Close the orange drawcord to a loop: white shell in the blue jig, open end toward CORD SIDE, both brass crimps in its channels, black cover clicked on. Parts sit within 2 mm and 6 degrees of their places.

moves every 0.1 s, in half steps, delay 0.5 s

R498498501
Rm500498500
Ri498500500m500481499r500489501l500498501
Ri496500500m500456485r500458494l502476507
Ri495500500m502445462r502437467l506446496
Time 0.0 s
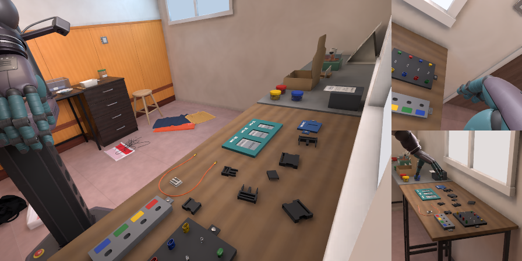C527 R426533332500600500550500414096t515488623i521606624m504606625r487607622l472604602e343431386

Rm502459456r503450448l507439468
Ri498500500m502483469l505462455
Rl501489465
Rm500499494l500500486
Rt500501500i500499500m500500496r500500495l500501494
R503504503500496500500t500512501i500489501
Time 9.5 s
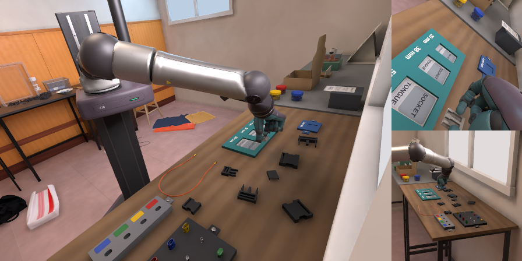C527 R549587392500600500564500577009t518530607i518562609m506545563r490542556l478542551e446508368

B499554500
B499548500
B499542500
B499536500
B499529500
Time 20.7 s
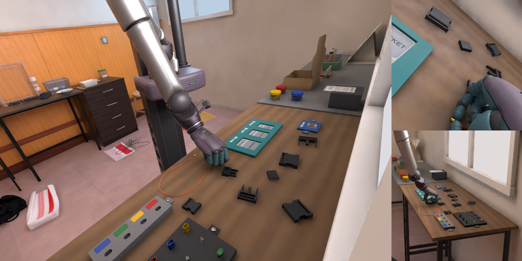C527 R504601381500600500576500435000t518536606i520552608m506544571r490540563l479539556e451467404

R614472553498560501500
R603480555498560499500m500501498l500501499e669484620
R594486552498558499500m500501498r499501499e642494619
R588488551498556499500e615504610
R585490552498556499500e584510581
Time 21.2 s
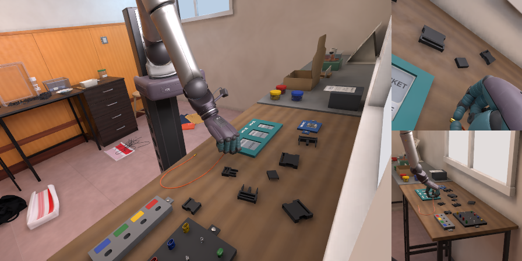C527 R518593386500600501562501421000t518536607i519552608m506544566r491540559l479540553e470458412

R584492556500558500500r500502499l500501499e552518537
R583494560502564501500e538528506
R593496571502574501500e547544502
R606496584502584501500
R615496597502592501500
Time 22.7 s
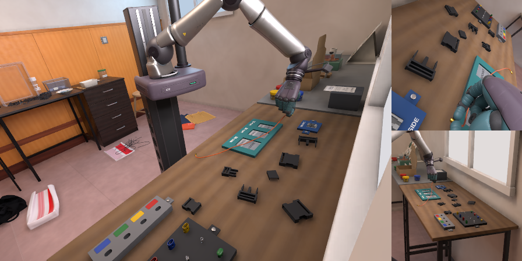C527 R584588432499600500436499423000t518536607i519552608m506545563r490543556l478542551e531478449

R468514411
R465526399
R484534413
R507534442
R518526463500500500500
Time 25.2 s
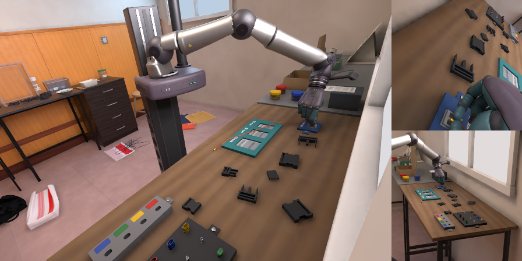C527 R602596425499600500436500423000t518536607i519552608m506545563r490543556l478542551e541502452

hold
hold
hold
hold
hold
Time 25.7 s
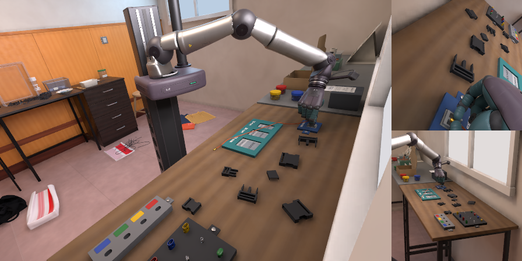C527 R602596425499600500436500423000t518536607i519552608m506545563r490543556l478542551e541502452

hold
R496506501
R495512503500498500500
R495516503
R497510503
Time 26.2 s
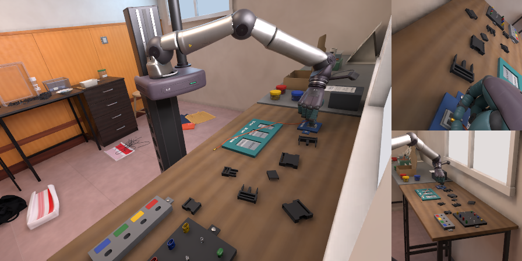C527 R602596425499600500436500423000t517537605i519552608m506545563r490543556l478542551e541502452

R498506501
hold
R496502501
hold
hold
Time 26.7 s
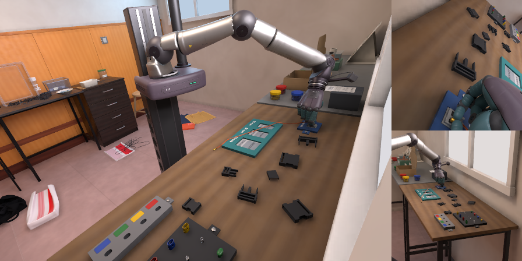C527 R602598425499600500436500423000t517537605i519552608m506545563r490543556l478542551e541503452

hold
Rt501503499i501497499
Rt500500501i500499500
Rt500498500i500502500
Rt500496500i499505500
Rt500495500
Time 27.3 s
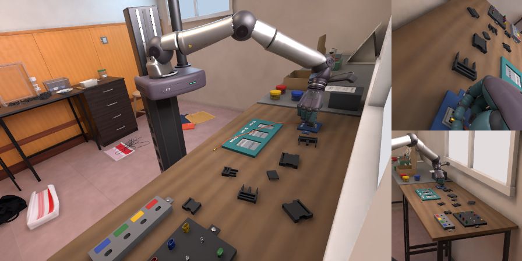C527 R602598425499600500436500423000t517537605i519552608m506545563r490543556l478542551e541503452

Rt500498500i499505501
Rt500501499
Ri499503501
R496492501i499503502
R496478501t500501500
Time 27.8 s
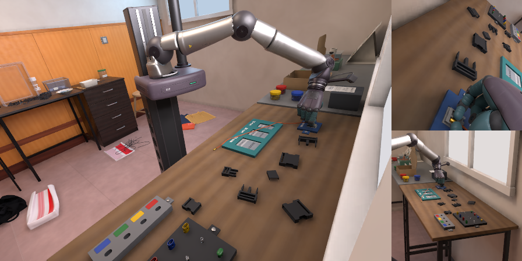C527 R602599425499600500436500423000t517534606i519553607m506545563r490543556l478542551e541503452

R493466504i499504502
R490458506t500500501i499504500m500499503r500498502l500499502
R490464508i500502499m500499506r500499504l500499503
Rr500498507l501498506
R495490503m500500506l500499503
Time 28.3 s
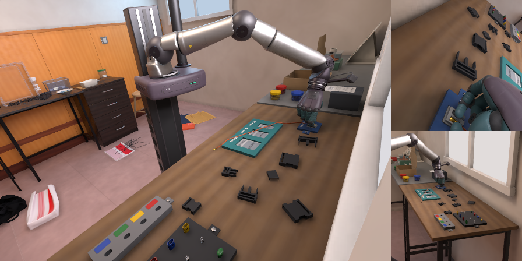C527 R602598425499600500436499423002t517534605i519557607m506545563r490543556l478542551e541503452

Rm500500506r500500504
Rm500500502r500500502l500500502
Rm500500502r500500502
R498496501t501498500i500502500m500500502
R494490500500498500500r500500502l500500502e498490506
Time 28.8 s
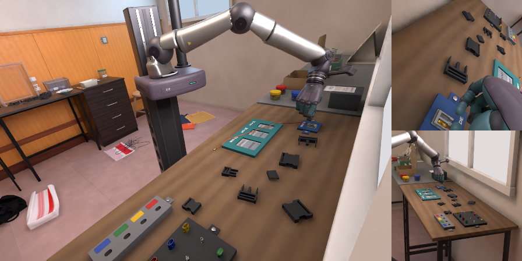C527 R601592426499600500436500423003t517534606i518561608m507544568r490541561l478540555e539497451

R484480498500494500500r500499501
R455468490500484500500
R418460480500474500500l501499501
R380460468501460498500
R355468463501448498500e412356472
R339478461500440500500
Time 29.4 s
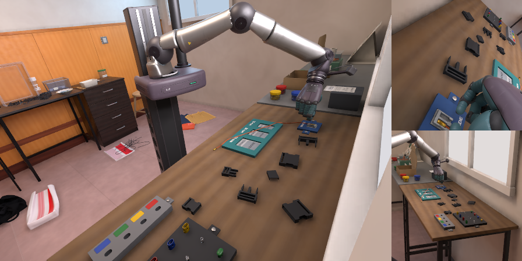C527 R601592426499600500436500423005t518532606i518562608m507543574r490541565l478540558e539496451

R334486462499434502500
R332492461499432502500
R334496462501430502500
R343500466501434502500
R357500470501438502500e436446508
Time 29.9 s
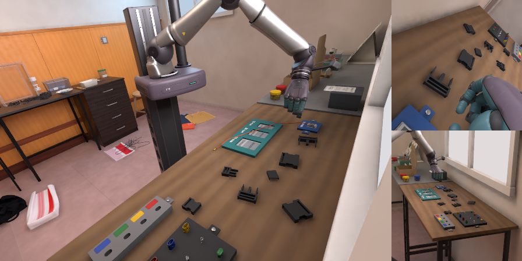C527 R584585421500600500454500411006t518532606i518563608m507543574r490540566l479539560e528474446

R367502472501442502500e437462487
R370504473502446501500e425474457
R369508471502448501500e406484425
R367512470500448500500e386496407
R363516469500448500500e367506400
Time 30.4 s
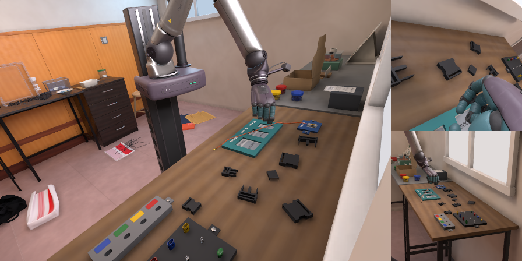C527 R551583412500600499501499400006t518532606i518563608m507543574r490540566l479539560e509453445

R377522473501454498500e366518404
R396528478501464498500e384528415
R429530485501476498500
R459526491
R482518497500494500500
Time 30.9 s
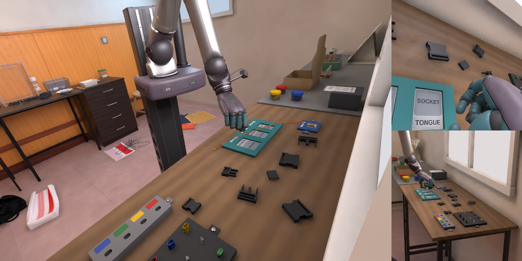C527 R523584405499600500539501408006t518532606i518563608m507543574r490540566l479539560e492447435

hold
hold
hold
hold
hold
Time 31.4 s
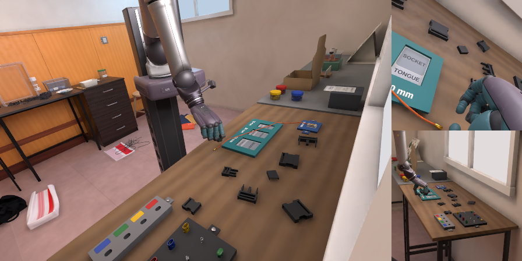C527 R504590401500600500560501420006t518532606i518563608m507543574r490540566l479539560e471452419

R500500500
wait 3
R503516503500498500500
R507532504500496500500
R507550504
R505552503500496500500
R501542502
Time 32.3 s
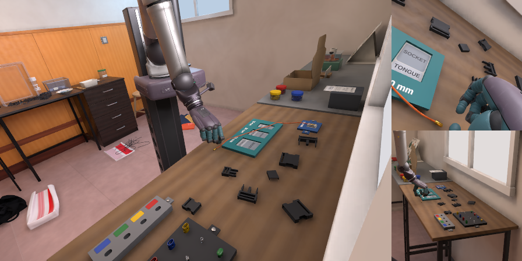C527 R503591400499600500561501421006t518532606i518563608m507543574r490540566l479539560e470453417

R499526502
hold
hold
hold
Rt499504500i500495500
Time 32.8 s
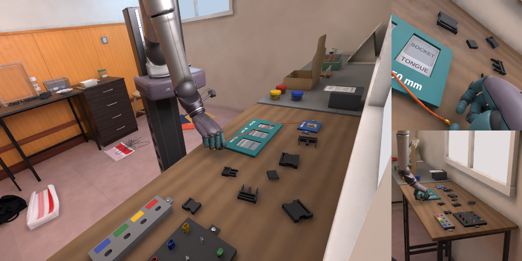C527 R505599401499600501563501422006t518532606i518563608m507543574r490540566l479539560e473460411

hold
hold
Ri500495500
Rt501501500i501495500
Rt501501501i501495500
Rt500502501i500495500
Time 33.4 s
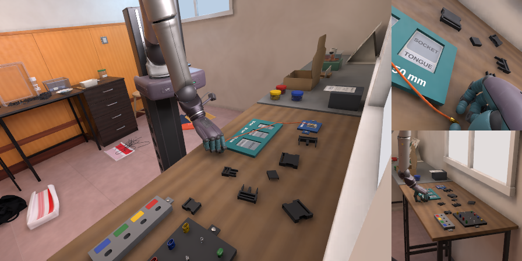C527 R505601401499600500563501422005t518533606i518562608m507543574r490540566l479539560e474463409

Rt500503500i500497500
Rt500500499i500499499
Rt501502497i501497497m500500498r500501499l500500499
Rt501504497i501495496m500500497r500500497l500500497
R499494502m500500497l501500497
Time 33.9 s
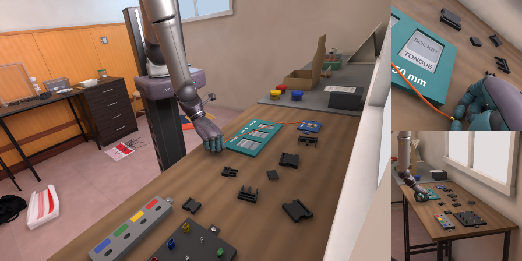C527 R505601401499600500563501422000t518536606i519554608m507543574r490540566l479539560e474463409

R503486503498498499500t500506497i501494497m500500497r500500497
R517472507498492499500m500500497r500500497l501501497
R538460514500484500500m500500497r500500497
R575450529500468500500m500500497r500500497l500500498
R608448544500450500500m500500497r500500497l500500498
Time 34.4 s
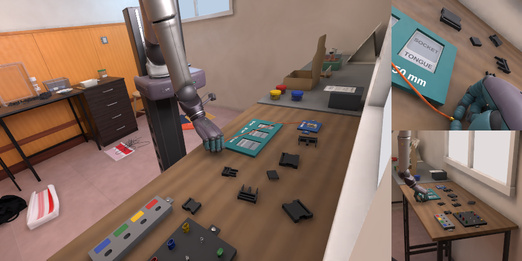C527 R505601401499600500563501422000t518536606i519553608m507544573r490540565l479539559e474463409

R634450555501434498500
R643454561501422498500m500500497r500501498l500501498
R644454566501414498500
R642454571502408501500
R638450579502404501500m500501498r499501499l500501499
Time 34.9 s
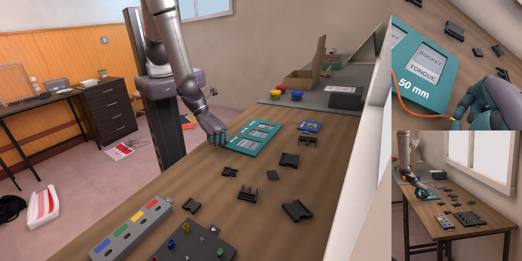C527 R510596403499600500569501428000t518536606i519552608m507544568r490540560l479540554e475458414

R633446581502400501500
R629438582501398498500e454598403
R626428577501396496500r500501499e475624400
R625420575501396496500e515632415
R622416570503400497500
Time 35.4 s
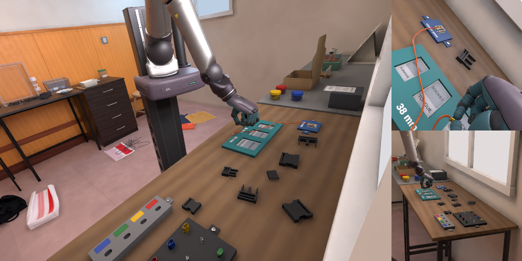C527 R539586416499600500597501475000t518536606i519552608m507544564r491541557l479541552e478453420

R616422552502420499500
R609442527502446499500
R591496493
R575554468
R559606450500498500500
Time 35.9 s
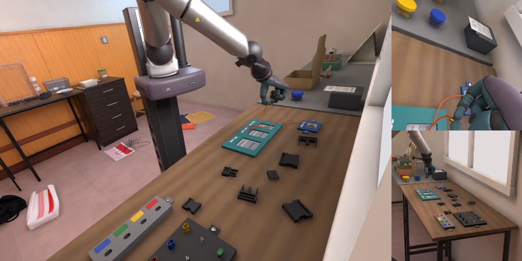C527 R567574433499600499589502546000t518536606i519552608m507545563r490542556l478542551e474471403

R552628444
R549632443
R546620446e549608509
R537590454
R528560466
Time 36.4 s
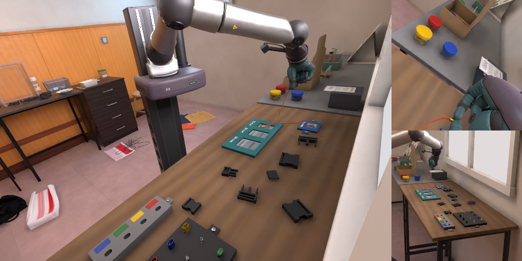C527 R589567437499600500565500576000t518536606i519552608m507545563r490542556l478542551e491488400

R518530478
R509514488
R503504495
hold
hold
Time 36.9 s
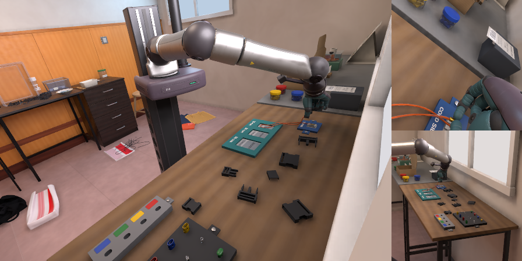C527 R600592426499600500564500576000t518536606i519552608m507545563r490542556l478542551e502510401

hold
hold
hold
R498496501
hold
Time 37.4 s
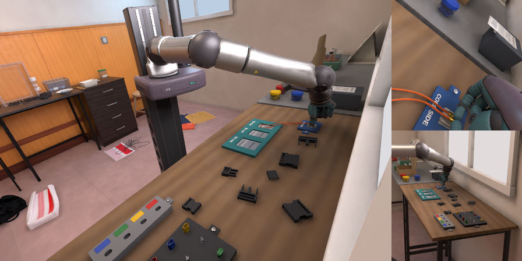C527 R603596423499600500565500576000t518536606i519552608m507545563r490542556l478542551e505514403

hold
hold
R496504501500498500500
R496512501
R496514501
R496510501
R498504501
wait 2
Rt500503499i501497498
Rt500501500i500500501
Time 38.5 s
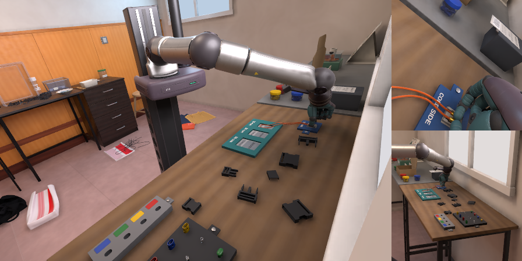C527 R602598423499600500564500577000t518536606i519552608m507545563r490542556l478542551e505515403

R496502499t500498500i500502500
Rt500495501i499505501
Rt500495501i499505500
Rt500499500
Ri499504501
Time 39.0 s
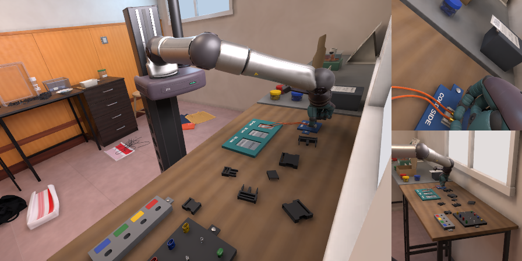C527 R603598423499600500564500577000t518536606i519552607m507545563r490542556l478542551e505516403

hold
R498492499i499503502
R500480500
R503466497i499502502
R505458495i500503500m500499503r500499502l500499501
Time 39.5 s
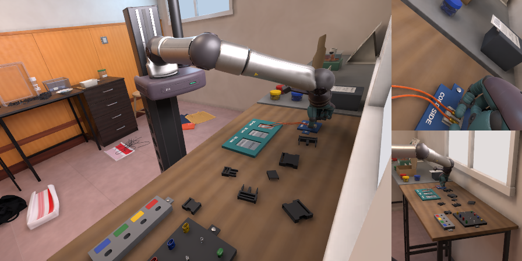C527 R602598423499600500564500577003t518532607i519556606m507545563r490542556l478542551e505516403

R506464493i500502500m500499506r500499504l501497503
Rl500498505
Rm499500506r500499506l500499503
Rm499500506l500500502
Rr500500504l501500502
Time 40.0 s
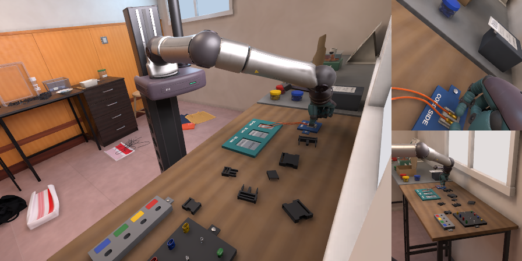C527 R603595422499600500564501577004t518533606i518559608m507545563r490542556l478542551e505514403

Rr500500502
R498496501t499494500i499506499m500500501r500500502l500500502
R494490498500502500500t499489500i499510499l500500502
R488480493500504500500m500500501
R465468468500512500500i499505500
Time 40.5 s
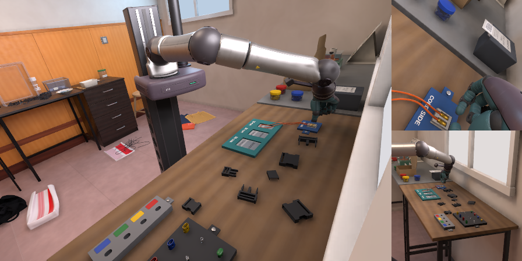C527 R604592422499600500564500577004t518533606i518561608m506543572r490540563l478539556e506512403

R439458440500520500500l500500501
R412460412500532500500e397458454
R393470397501540498500
R381482387500546500500
R378488384500550500500
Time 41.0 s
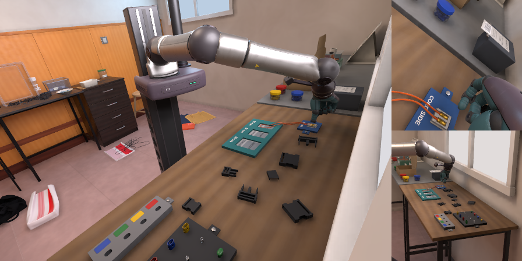C527 R603590421499600500565501576019t517523606i517570607m506543574r490540566l479539559e505511403

R378492382500554500500
R378498382500554500500
R378502382500554500500
R380508385500552500500e399480500
R380518385500548500500e406492502
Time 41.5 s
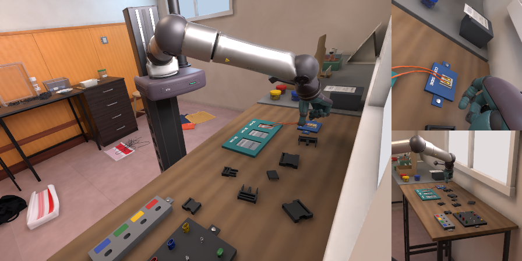C527 R584584402500600500582500557020t517522606i517571607m506543574r490540566l478539560e484502394

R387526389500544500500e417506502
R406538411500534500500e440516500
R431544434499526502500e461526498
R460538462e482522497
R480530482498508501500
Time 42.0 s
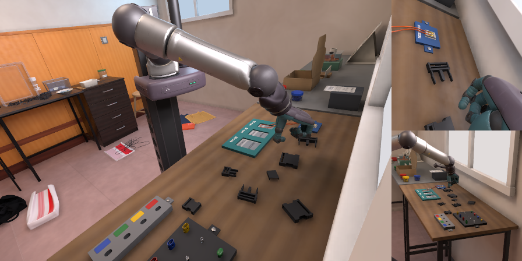C527 R559584377500600500598500522020t517522606i517571607m506543574r490540566l478539560e460494392

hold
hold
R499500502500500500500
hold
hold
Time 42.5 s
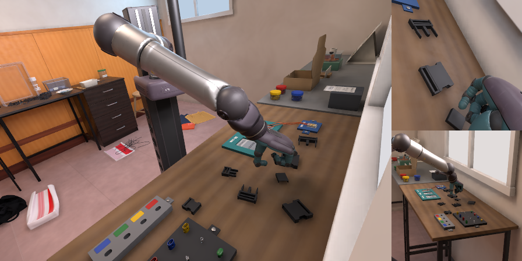C527 R543592361499600501600501501020t517522606i517571607m506543574r490540566l478539560e447497392

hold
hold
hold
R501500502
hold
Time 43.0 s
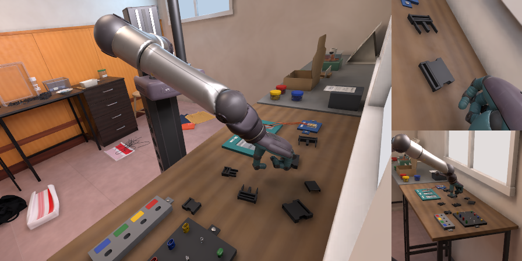C527 R543594360499600500600501500020t517522606i517571607m506543574r490540566l478539560e447498392

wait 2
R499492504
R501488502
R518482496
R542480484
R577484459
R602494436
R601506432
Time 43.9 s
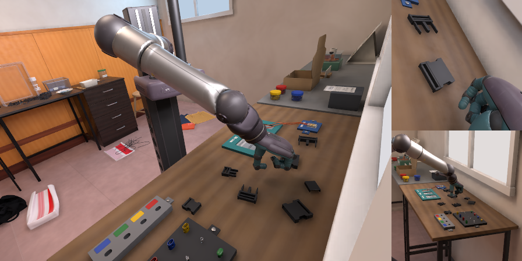C527 R543594360499600500600501500020t517522606i517571607m506543574r490540566l478539560e447498392

R584514442
R551516464
R526512482
R508508494
hold
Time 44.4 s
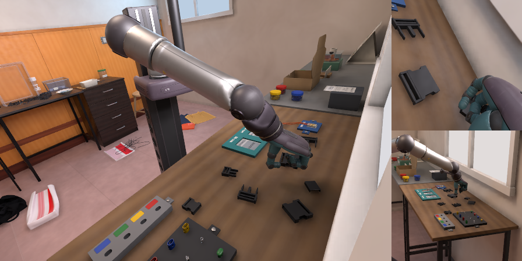C527 R553591355499600500600501500020t517522606i517571607m506543574r490540566l478539560e457500390

hold
hold
R494510500500502500500
R492522498500506500500
R490534497500510500500
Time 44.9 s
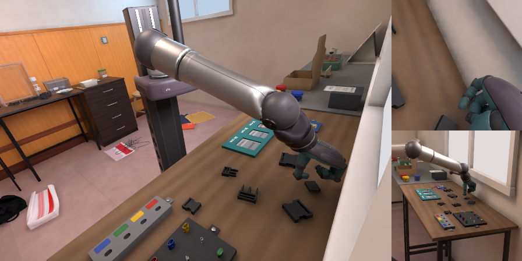C527 R565594347499600500600501500020t517522606i517571607m506543574r490540566l478539560e470509390

R493536496500510500500
R496528499
R498516499
R499508502
hold
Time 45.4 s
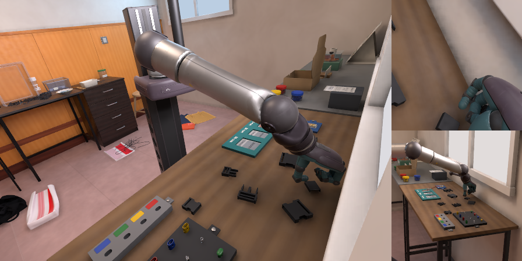C527 R564596346499600500600501498020t517522606i517571607m506543574r490540566l478539560e470510390

hold
hold
Rt500505500i500495500
hold
Ri500495500
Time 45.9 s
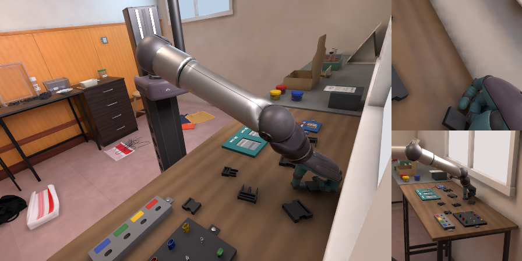C527 R564601346499600500600501495020t517522606i517571607m506543574r490540566l478539560e471512390

Ri501495500
Ri501495500
Rt500498499i500499499
Rt500503499i500497498m500500498r500500498l501500498
Rt501507497i501494496m500500497r500500497
R498496501t501508498i501493497m500500497l501501497
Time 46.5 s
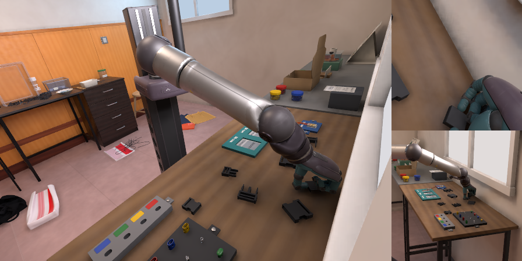C527 R564601346499600500600501495013t517527606i517567608m506543574r490540566l478539560e471512390

R498492501t501509497i502491497m500500497r500500497
R499484504498502499500m500500497r500500497l501500498
R503464511500510500500i502490496m500500497r500500497l500500498
R512444524500524500500m500500497r500500497l500500498
R529428555500546500500
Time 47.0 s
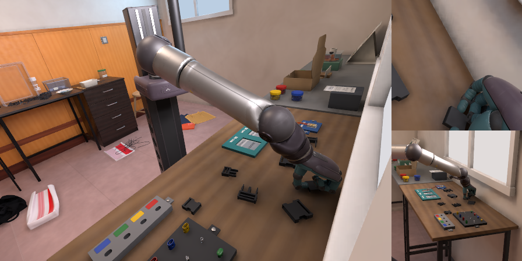C527 R564601346499600500600501495011t517528606i518565607m506543572r490540564l479539558e471512390

R542428590500566500500m500500497r500501497l500501498
R547442604498574499500
R541460594498572499500m500500497l500501498
R534472580498568499500e674380654
R532480573500566500500m500501498r499501499l500501499
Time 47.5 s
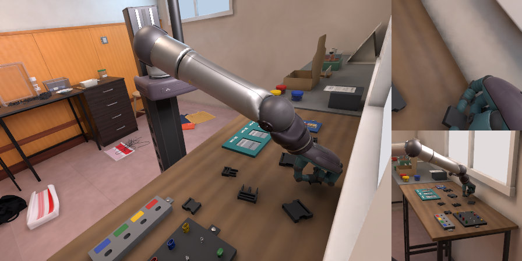C527 R565595348499600500599501487011t518528606i518565608m506544567r490540560l479540554e470507390

R532484573500564500500
R535486571500566500500e647482685
R537490576498570499500r500502499l500500499e629506684
R544492591498582501500
R550498607498594501500
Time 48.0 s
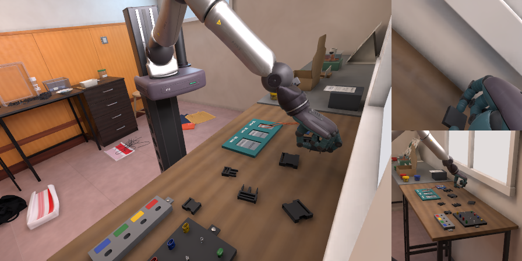C527 R574586367499600500581501442011t518528606i518565608m506544564r490541557l478541552e495472411

R557500619498604501500
R559508626498606501500
R562516633499608502500e555590598
R563526637499604502500
R559542634501598504500
